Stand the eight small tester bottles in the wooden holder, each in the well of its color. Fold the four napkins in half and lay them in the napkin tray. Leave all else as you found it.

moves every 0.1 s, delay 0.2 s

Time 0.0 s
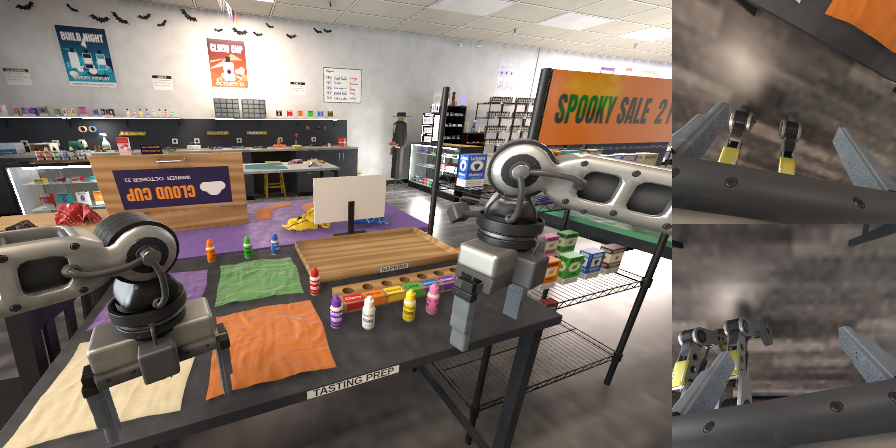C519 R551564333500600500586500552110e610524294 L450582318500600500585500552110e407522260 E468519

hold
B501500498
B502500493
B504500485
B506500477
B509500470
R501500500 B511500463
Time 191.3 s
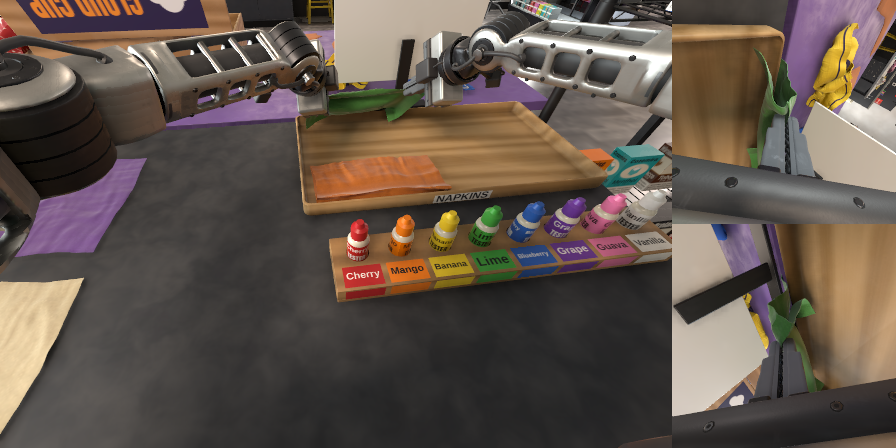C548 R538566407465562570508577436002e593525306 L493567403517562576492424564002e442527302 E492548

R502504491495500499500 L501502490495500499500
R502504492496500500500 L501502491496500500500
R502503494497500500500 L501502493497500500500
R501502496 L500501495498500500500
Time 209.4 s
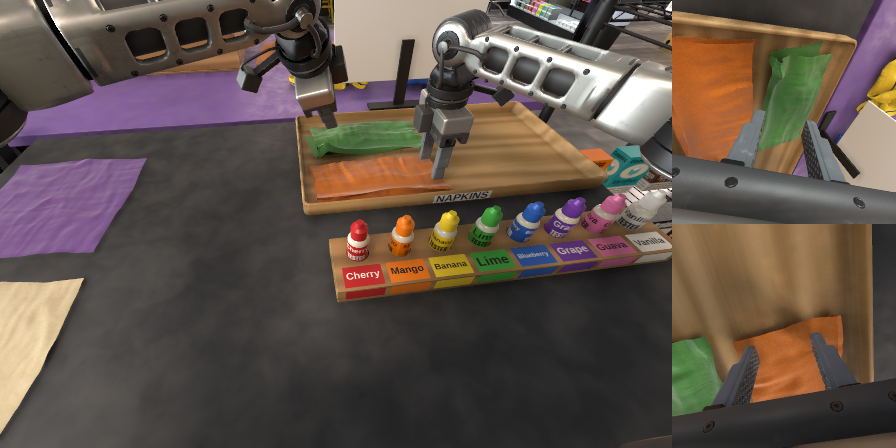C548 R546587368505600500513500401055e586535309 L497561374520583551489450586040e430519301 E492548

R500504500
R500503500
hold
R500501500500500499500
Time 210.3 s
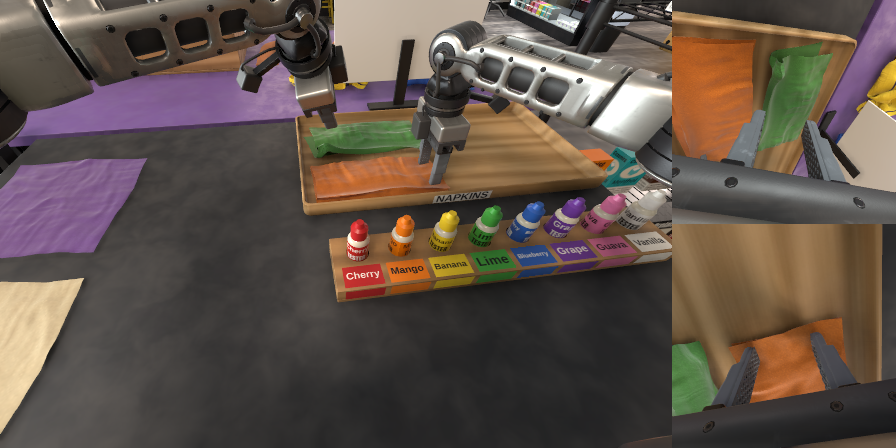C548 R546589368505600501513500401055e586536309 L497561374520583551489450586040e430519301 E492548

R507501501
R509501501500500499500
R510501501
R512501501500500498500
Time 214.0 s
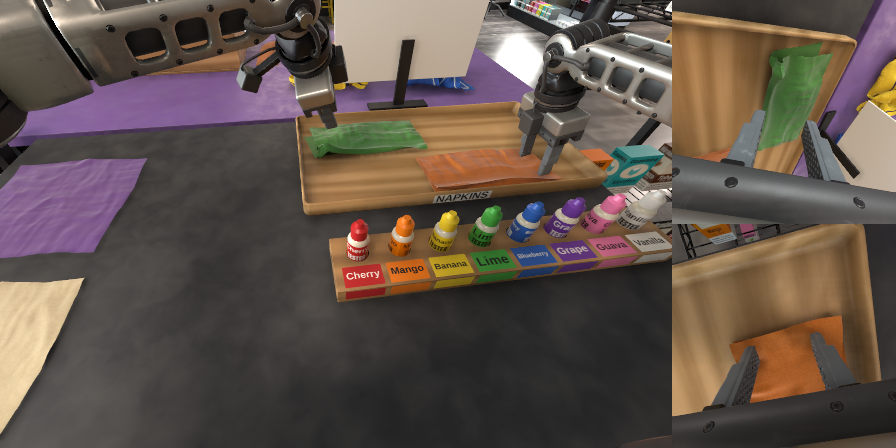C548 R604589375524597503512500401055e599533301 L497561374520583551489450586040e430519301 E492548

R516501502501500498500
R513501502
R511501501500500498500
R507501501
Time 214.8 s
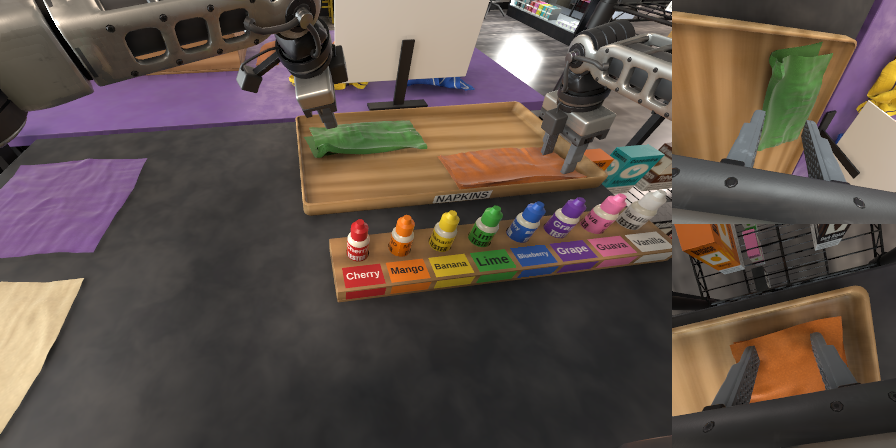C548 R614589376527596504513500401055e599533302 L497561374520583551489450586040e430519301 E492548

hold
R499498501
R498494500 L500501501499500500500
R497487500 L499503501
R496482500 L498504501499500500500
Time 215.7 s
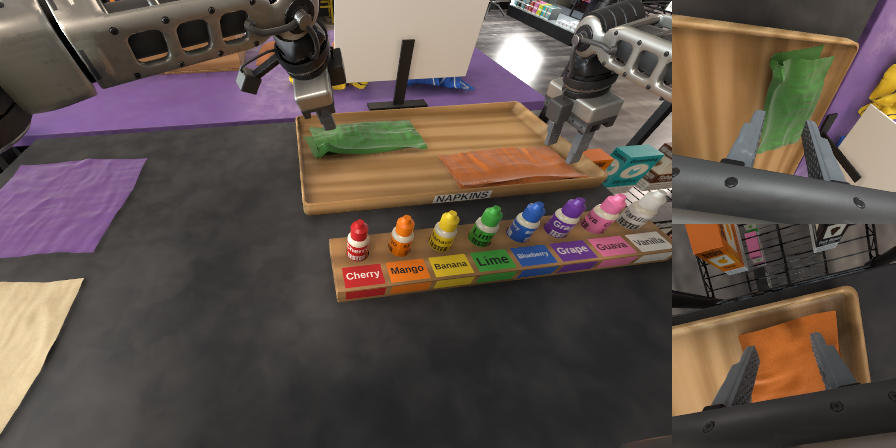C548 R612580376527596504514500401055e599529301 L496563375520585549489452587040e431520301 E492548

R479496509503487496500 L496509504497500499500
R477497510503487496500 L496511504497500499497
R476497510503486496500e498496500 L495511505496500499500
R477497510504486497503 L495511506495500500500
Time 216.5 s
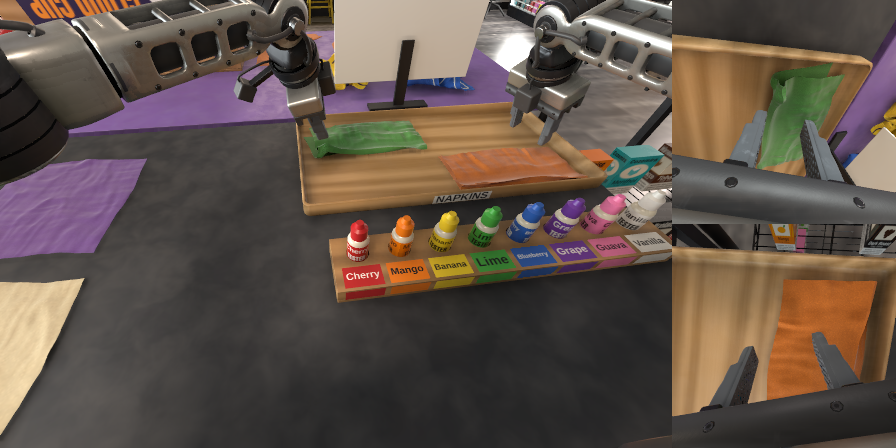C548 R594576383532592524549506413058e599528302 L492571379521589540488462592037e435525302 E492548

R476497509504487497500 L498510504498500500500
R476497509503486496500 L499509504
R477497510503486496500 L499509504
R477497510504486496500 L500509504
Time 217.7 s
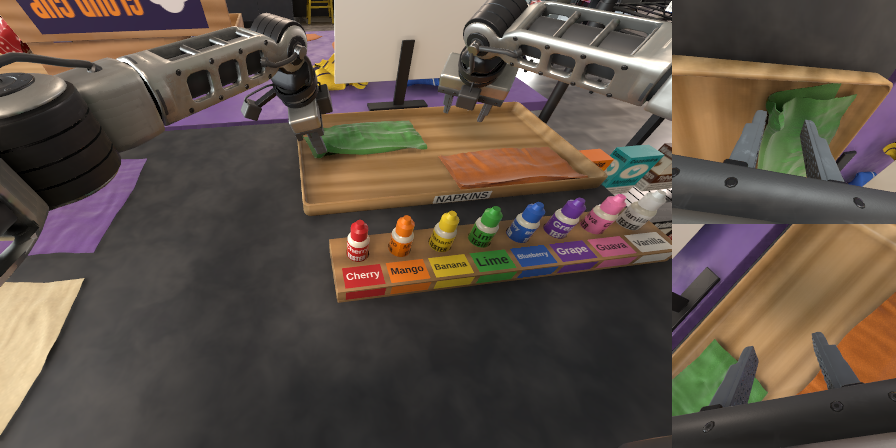C548 R564572396523581554590504457058e592527307 L492582383521591536488466593037e442531303 E492548

R486498505502492498500 L501505502
R487498505502493498500 L500504502
R488499504502494498500 L501503501
R490499504502494499500 L501502501
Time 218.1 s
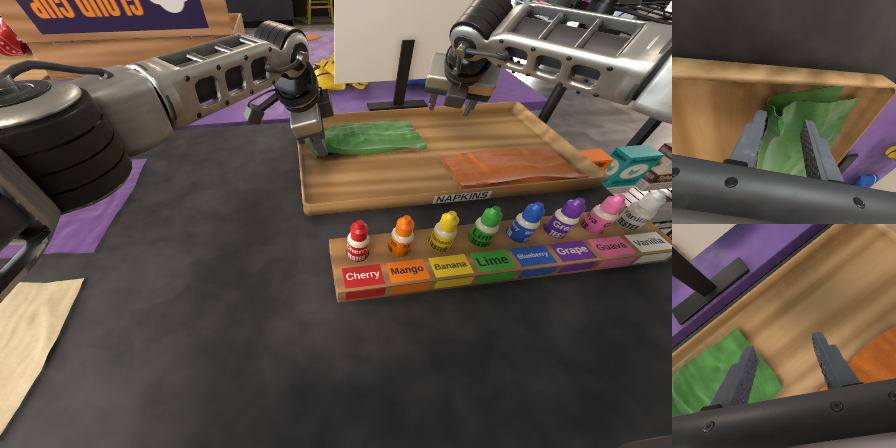C548 R557571398518579559595502469058e590527308 L492584384521591536488466593037e443532303 E492548

R493499503501495499500 L500502501
R494499502501497499500 L500502501
R495499501501498499500
R497500501500498500500 L500501500
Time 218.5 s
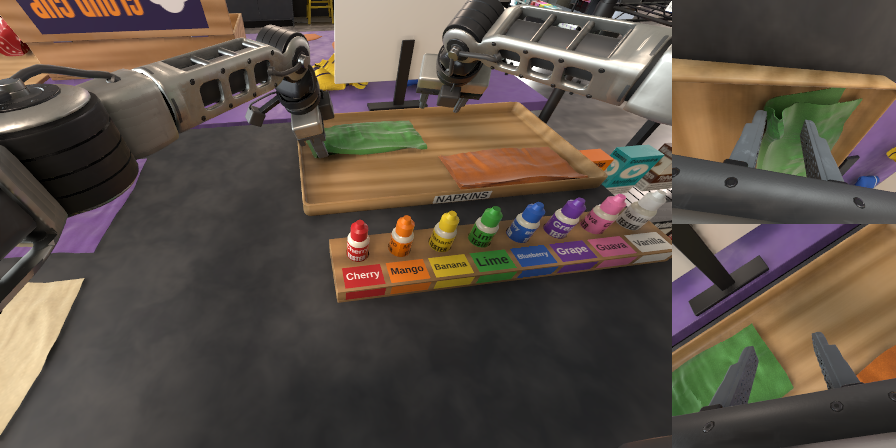C548 R553570400515577562597500476058e589527308 L492585384521591536488466593037e444533302 E492548

hold
hold
hold
L500500500500500500487
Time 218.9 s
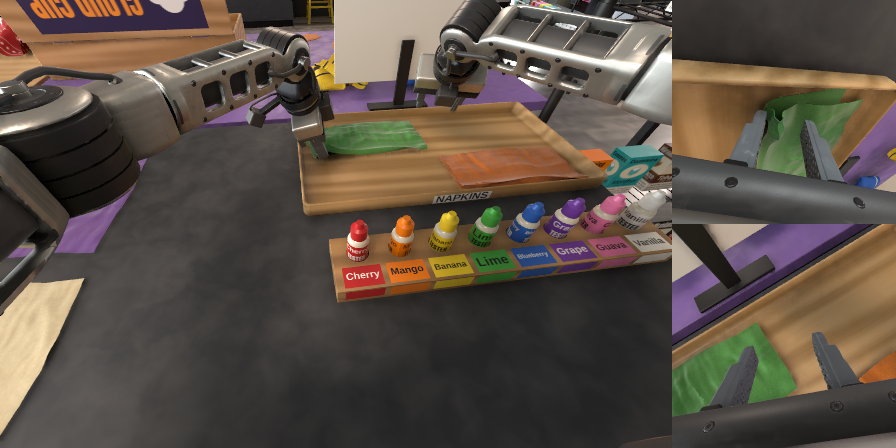C548 R552570400514577562598500478058e589527308 L492585384521591536488466593037e444533302 E492548

hold
hold
hold
L500500500500500500490
hold
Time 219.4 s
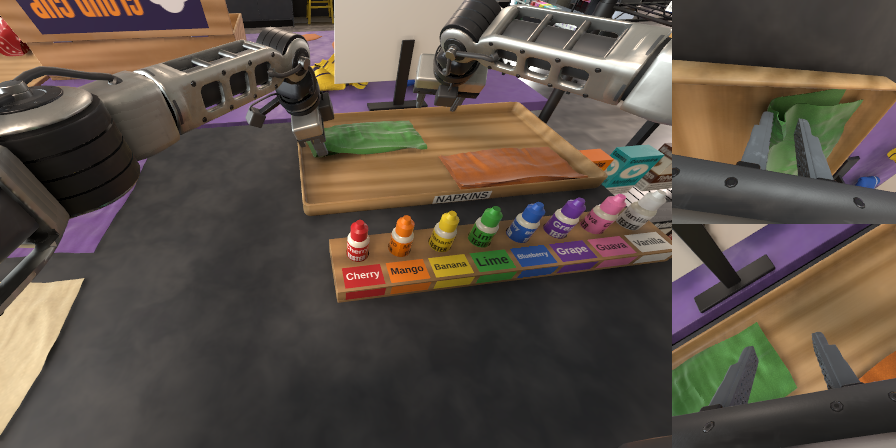C548 R552570400514577562598500478058e589527308 L492585385521591536488466593024e444533302 E492548

hold
hold
L500500500500500500486
hold
hold
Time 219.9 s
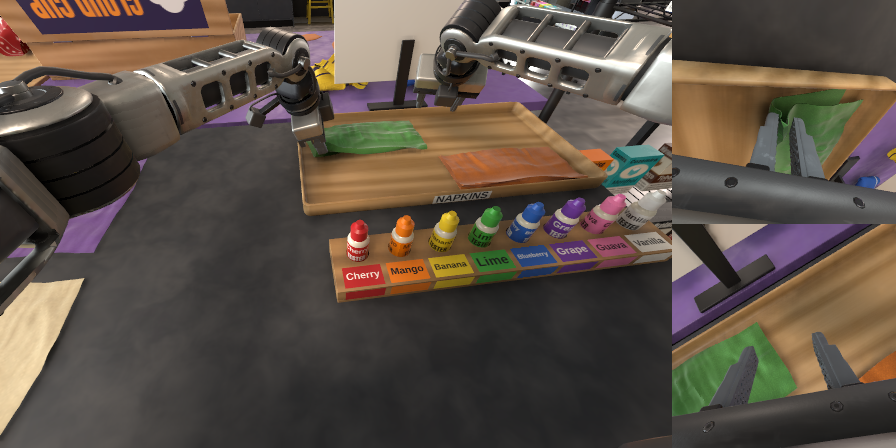C548 R552570400514577562598500478058e589527308 L492585385521591536488466593002e444533302 E492548

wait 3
L500499500
L500497500
L500495500
L500493499
L500491498
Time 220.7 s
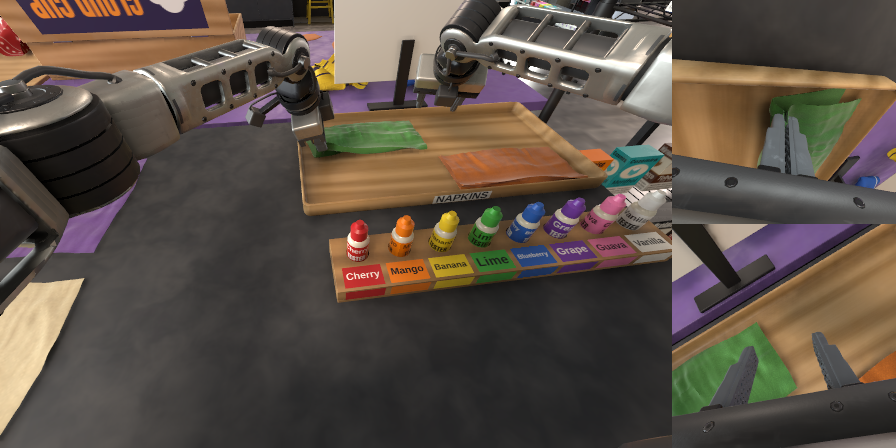C548 R552570400514577562598500478058e589527308 L492585384521591536488466593002e444532302 E492548

L499489498
L499488497
L500489496
L500489496
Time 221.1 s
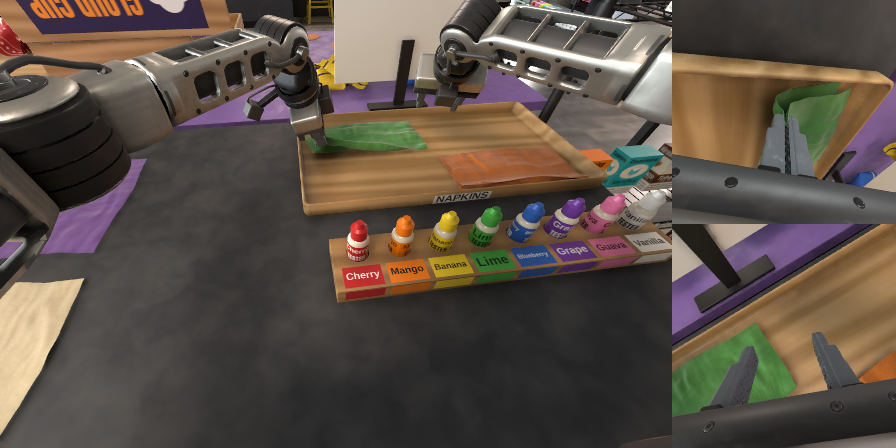C548 R552570400514577562598500478058e589527308 L492581384521591536488465593002e442530303 E492548

L499489496
L499491495
L500494496
L500496497
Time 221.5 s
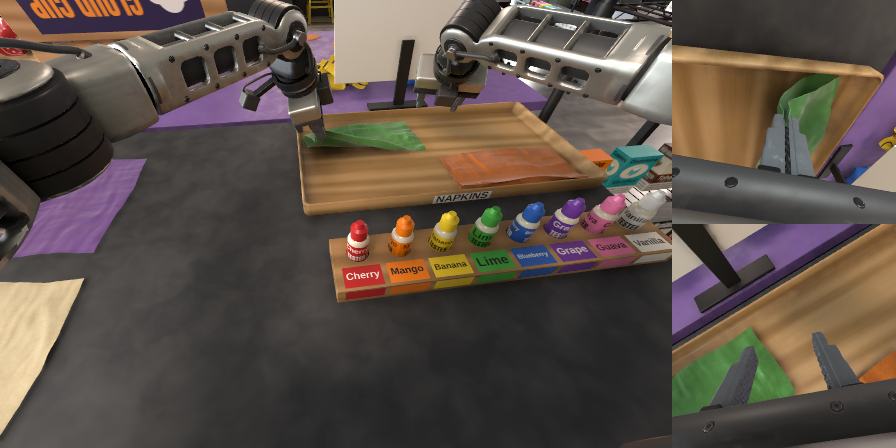C548 R552570400514577562598500478058e589527308 L492576382521591536488465593002e439528302 E492548

L500497498
hold
L500499500
hold
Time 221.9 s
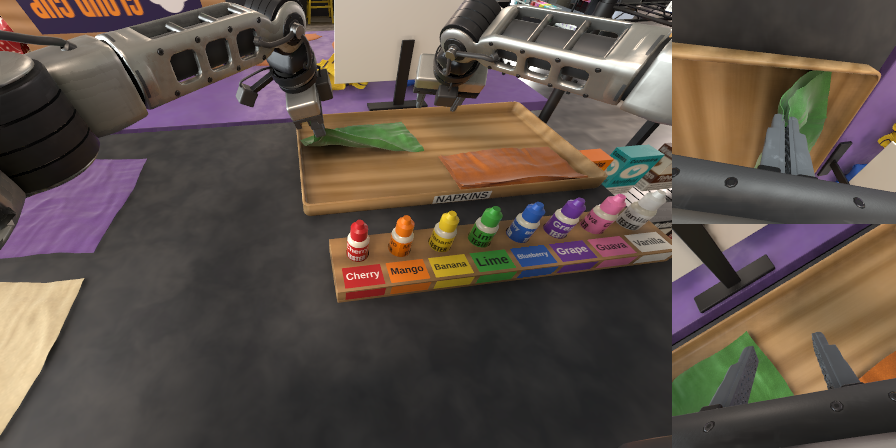C548 R552570400514577562598500478058e589527308 L492574381521591536488466593002e438527302 E492548

hold
L500501499
L500502498501500500500
L500503497502500500500
L500504495502500500500
L501505493503500500500
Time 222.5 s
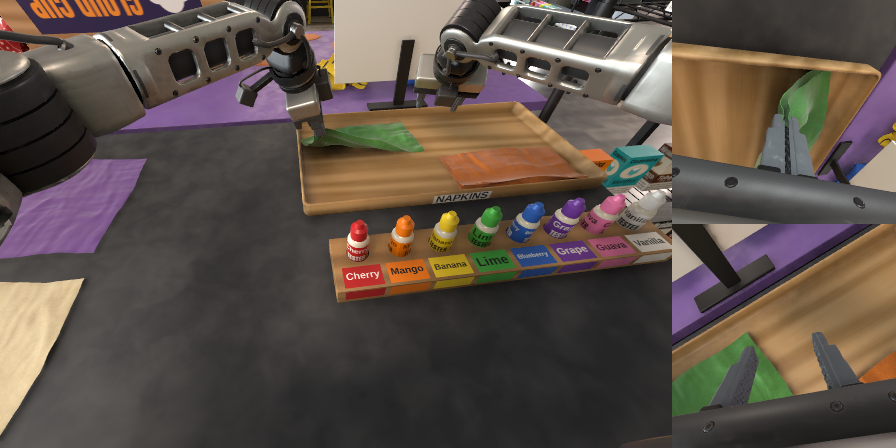C548 R552570400514577562598500478058e589527308 L492575380521590537488465593002e436527302 E492548

L501506492504500501500
L501508492505500501500
L501509492504500500500
L501509492504500500500
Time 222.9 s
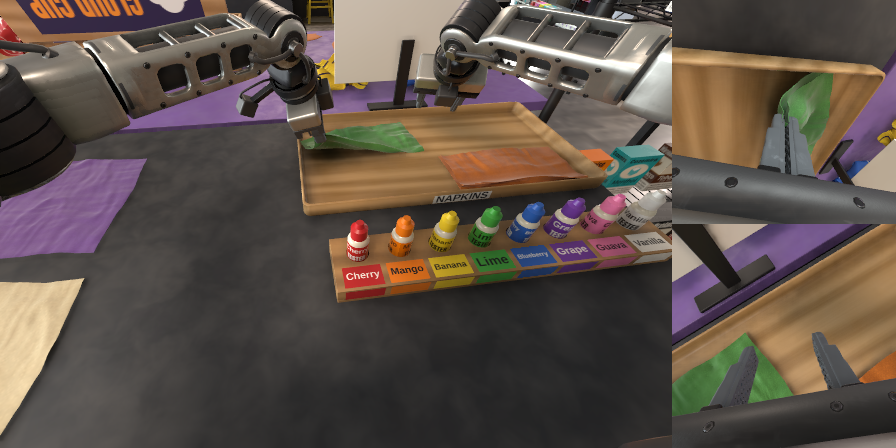C548 R552570400514577562598500478058e589527308 L492577377520589542489460591002e431528302 E492548

L500509492505500501500
L501510492505500501500
L500510493504500500500
L501509494504500500500
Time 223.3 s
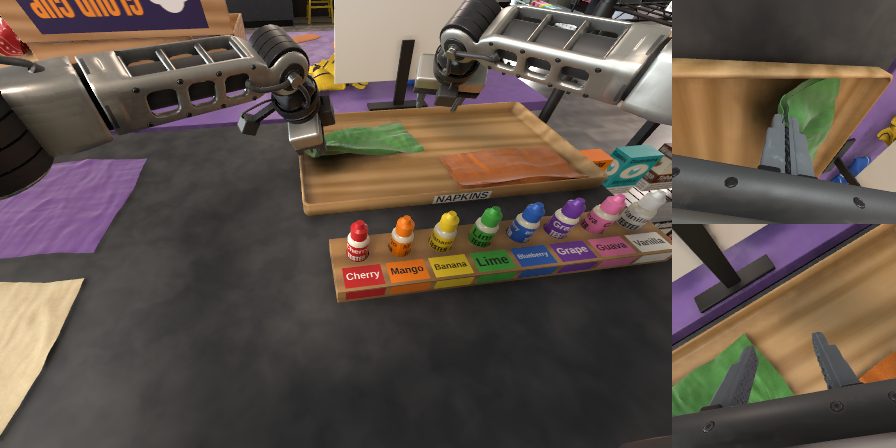C548 R552570400514577562598500478058e589527308 L492581374520586548489453588002e427529301 E492548

L501508494503500501500
L501506495503500501500
L500505497
L500504498501500500500
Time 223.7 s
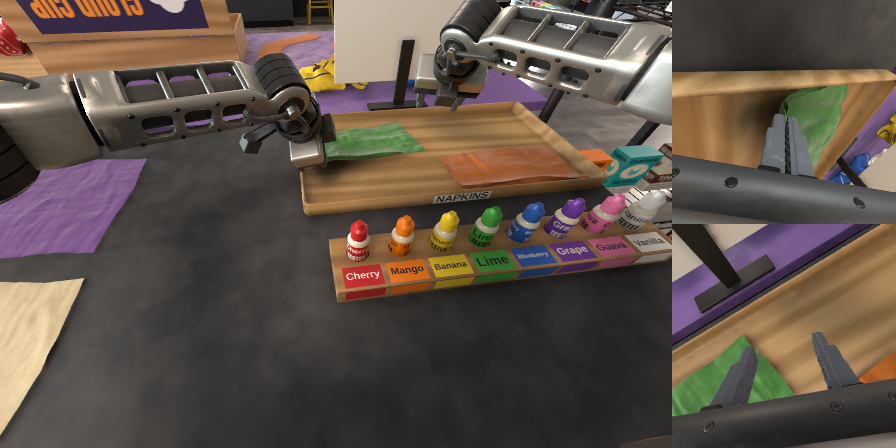C548 R552570400514577562598500478058e589527308 L493584371519583552489449585002e424530300 E492548

L500502499501500500500
L500501499
hold
hold
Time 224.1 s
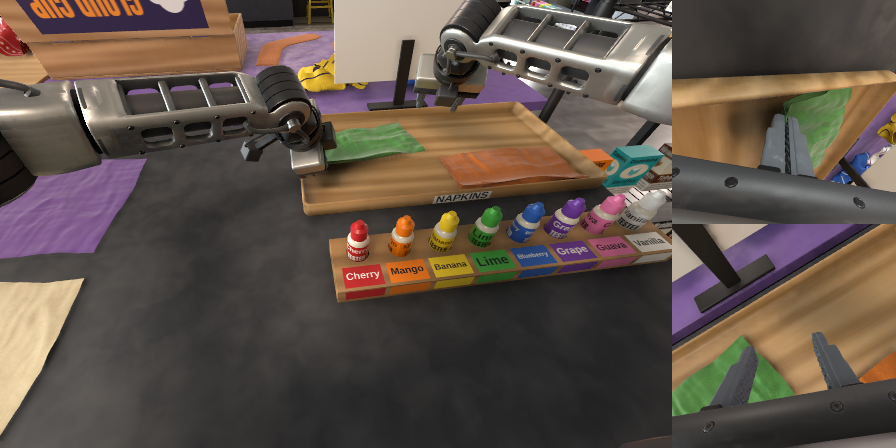C548 R552570400514577562598500478058e589527308 L493586371519582554489447584002e424531300 E492548

hold
L500500500500500500516
hold
hold
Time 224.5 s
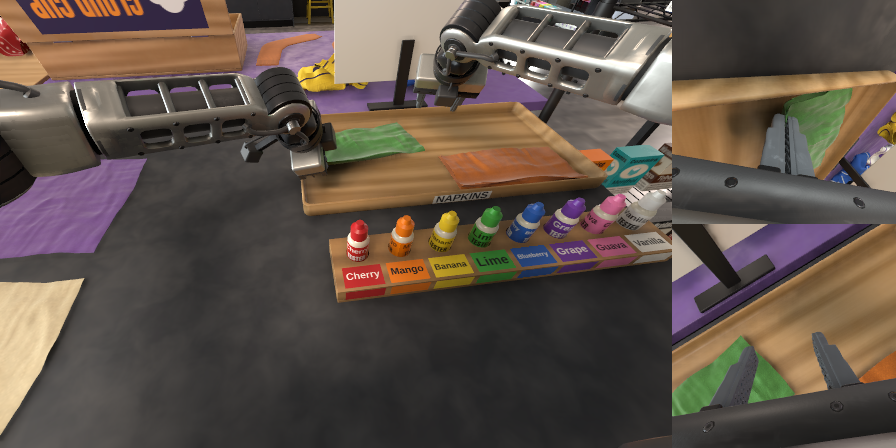C548 R552570400514577562598500478058e589527308 L493586370519582554489447584016e424531300 E492548

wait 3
L500499499
L500497498500500500503
L499494497
L499492495
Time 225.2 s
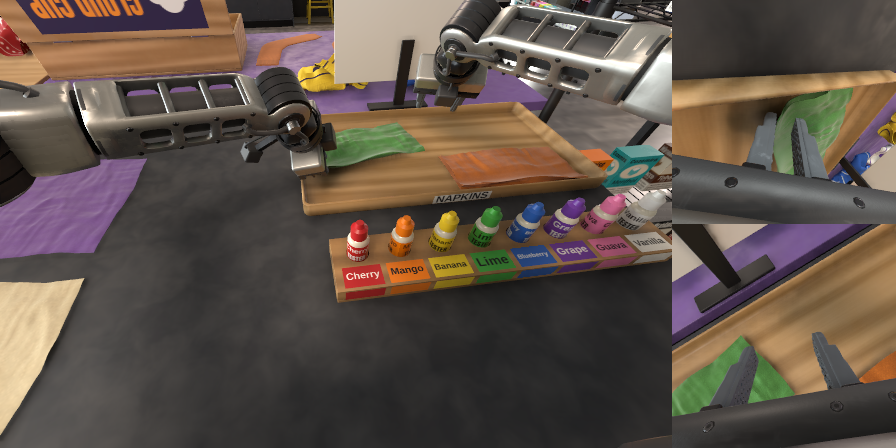C548 R552570400514577562598500478058e589527308 L493585370519582554489447584020e423531300 E492548

L498490493
L498488492500500500504
L497485491499500500500
L495482490497500500504
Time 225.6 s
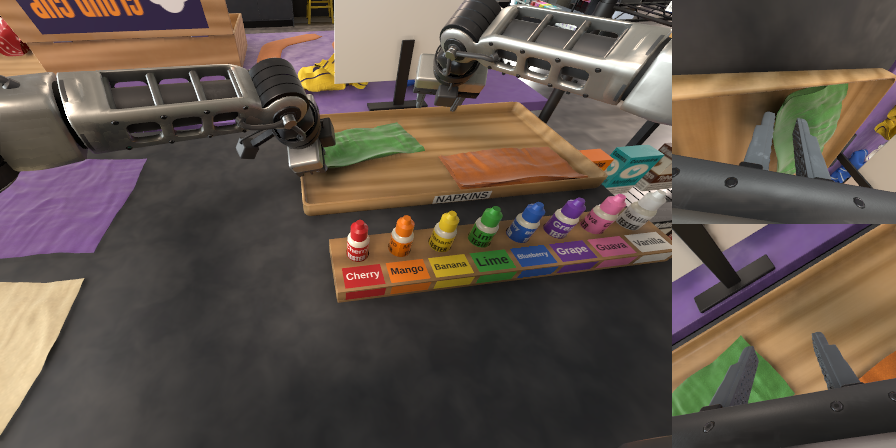C548 R552570400514577562598500478058e589527308 L492581367519582554489447584025e421528299 E492548

L493479489495500499500
L491478488493500499503
L488475489491500499500
L488474488491500499503
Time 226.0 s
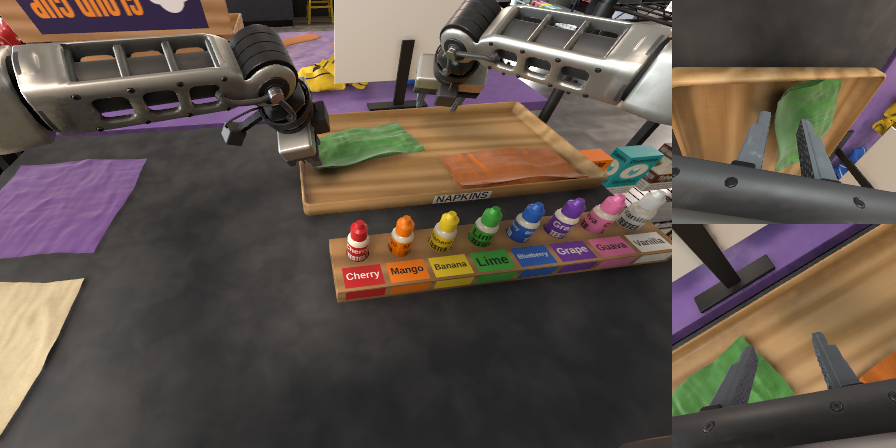C548 R552570400514577562598500478058e589527308 L489573363520585549488453587032e417524298 E492548

L488474489491500499500
L489476489491500499503
L490478490492500499500
L491481491494500499500
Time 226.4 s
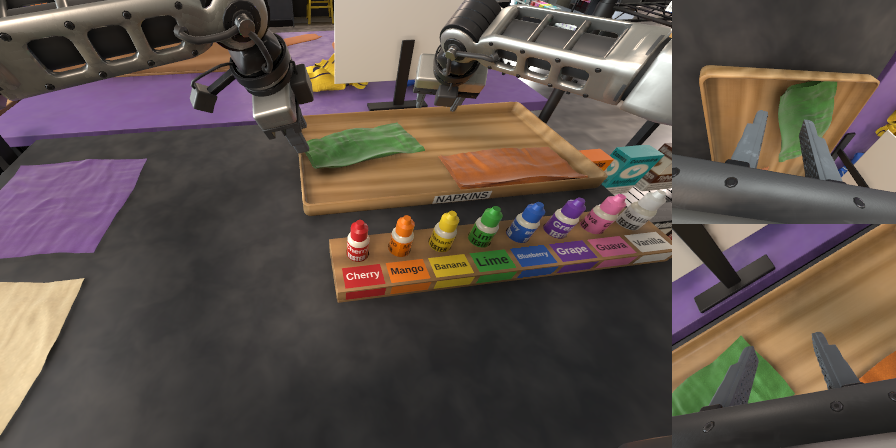C548 R552570400514577562598500478058e589527308 L484562358521590537488465593038e414519296 E492548

L493485493495500499500
L494489495496500500500
L496492497497500500500
L498495498498500500503
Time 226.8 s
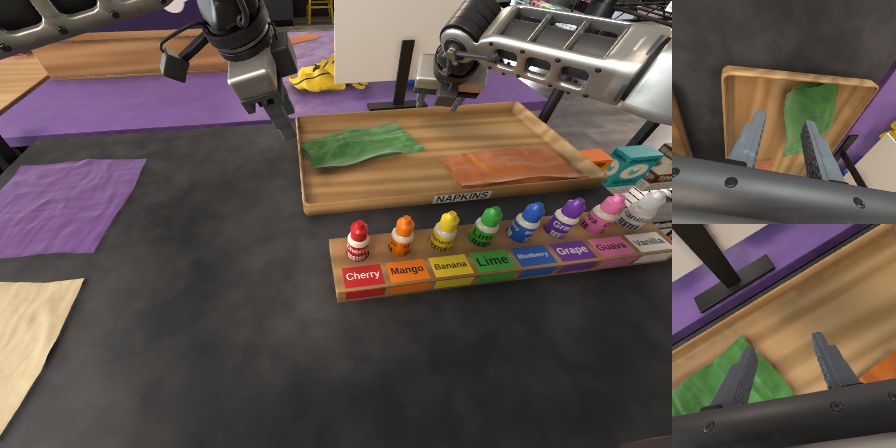C548 R552570400514577562598500478058e589527308 L481555355522593530488472595038e413516295 E492548

L499498499
hold
hold
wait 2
R497501500
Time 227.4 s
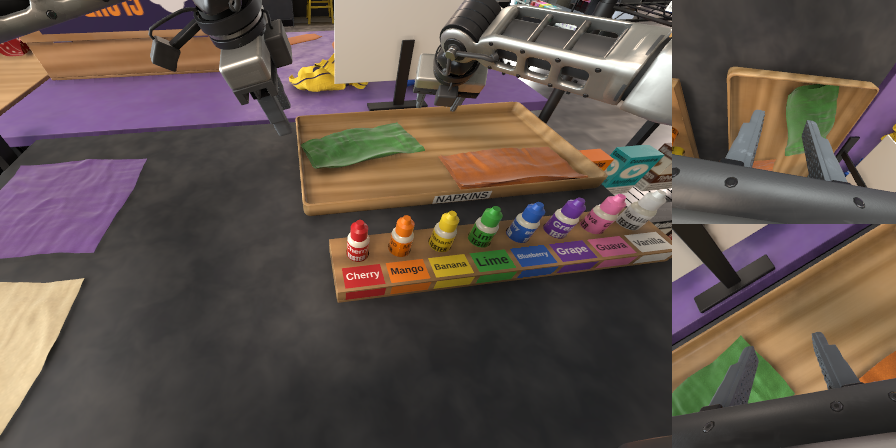C548 R552570400514577562598500478058e589527308 L480554354522593528488474596041e413515294 E492548

R493502500500499500500
R488504499500497500500
R483506499500496500500
R478508498500495500500
R475508498500494500500
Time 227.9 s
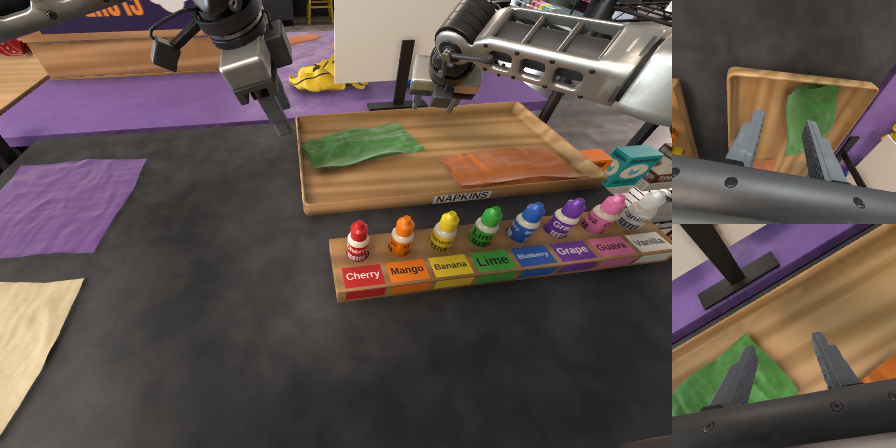C548 R549571400512577563598500481058e587528309 L480554354522593528488474596041e413515294 E492548

R475508498500494500500
R476508499500495500500
R478509499500495500500
R482509499500495500500
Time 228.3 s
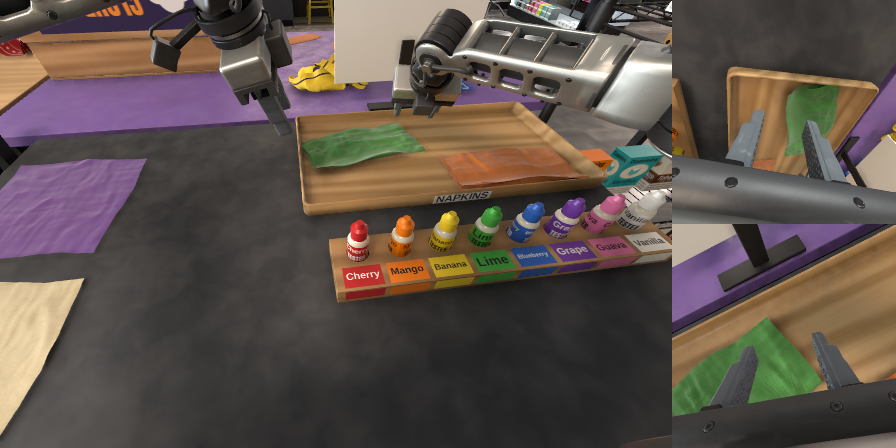C548 R538575399507577564599500489058e583530311 L480554354522593528488474596041e413515295 E492548

R487510499500496500500
R490511499
R493512499
R496512500
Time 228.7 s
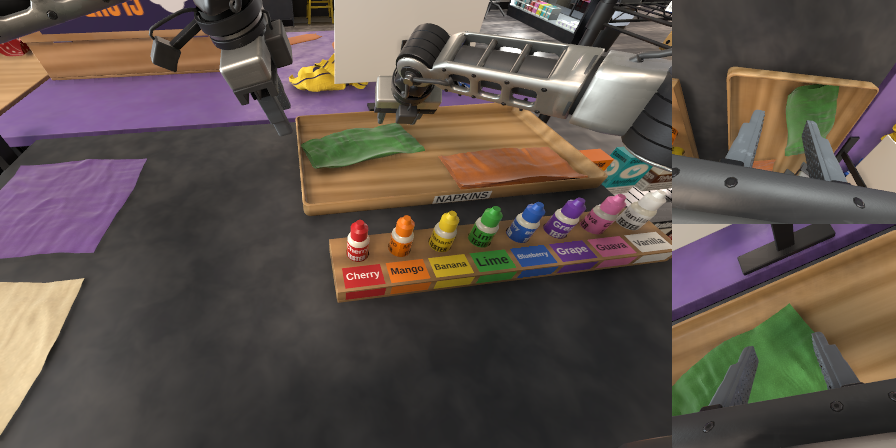C548 R531579399503577564600500495058e580532312 L480554354522593528488474596041e413515295 E492548

R499512500
R500512500
R500511500
R500509500
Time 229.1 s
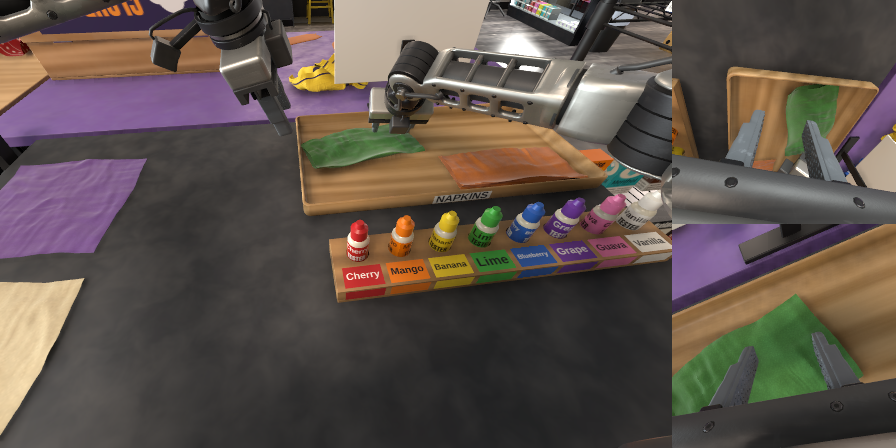C548 R530584399503577564600500495058e579534313 L480554354522593528488474596041e413515294 E492548

R500506500
R500505500
R500504500
R500503500
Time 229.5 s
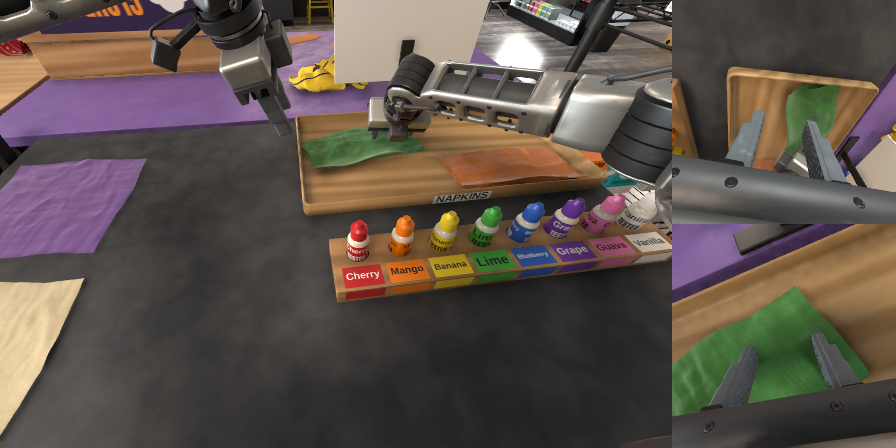C548 R530587399503577564600500495058e578535313 L480554354522593528488474596041e413515294 E492548

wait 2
R501502500
R503502500500500500500
R505502501
R508502502500501500503
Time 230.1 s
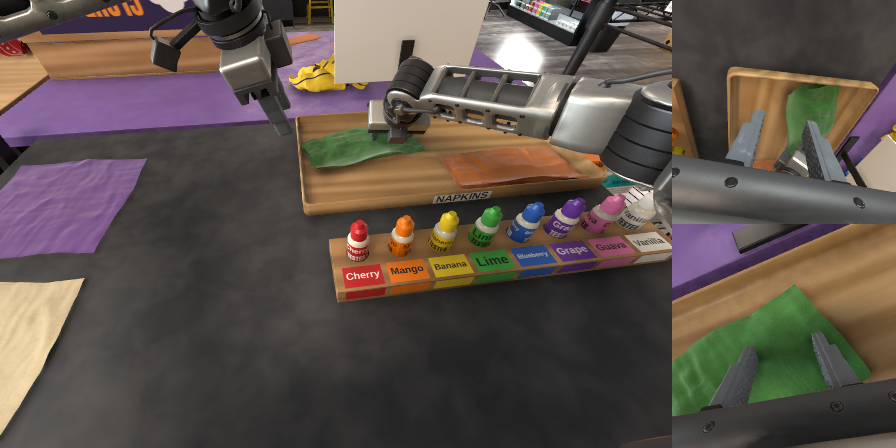C548 R530588399503577564600500495058e579536313 L480554354522593528488474596041e413515295 E492548

R510502502500502500503
R513502503499502500500
R515502503499503500497
R517501504500503500500
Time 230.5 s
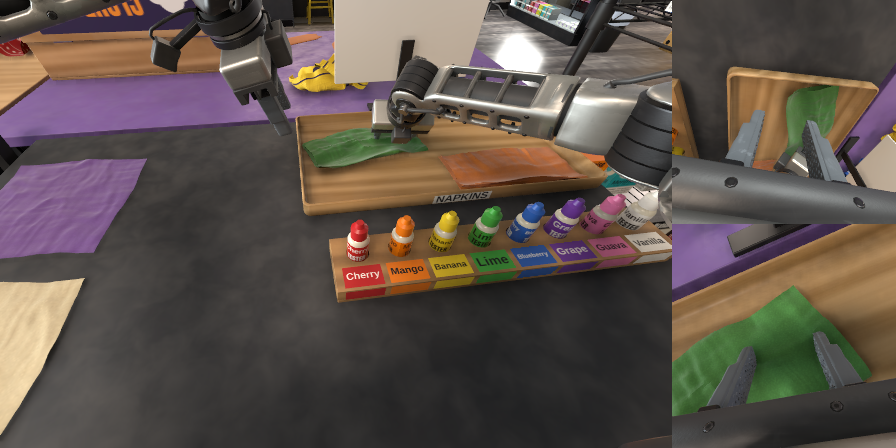C548 R533588400504576565600500494061e580536312 L480554354522593528488474596041e413515295 E492548

R519501504500503500500
R521502505500504500500
R522502505500504500500
R522502505499504500500
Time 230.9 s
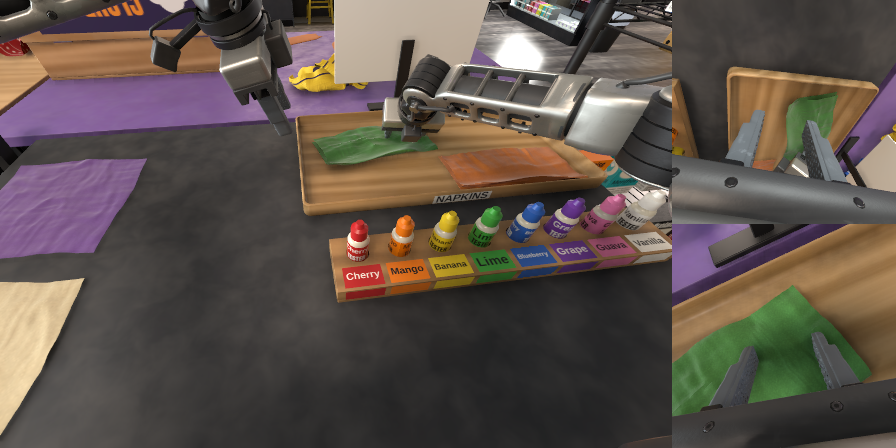C548 R540588401507576564599500490057e583536311 L480554354522593528488474596041e413515295 E492548

R524502506499504500503
R524501506500504500500
R523501506500504500500
R523502505500504500497
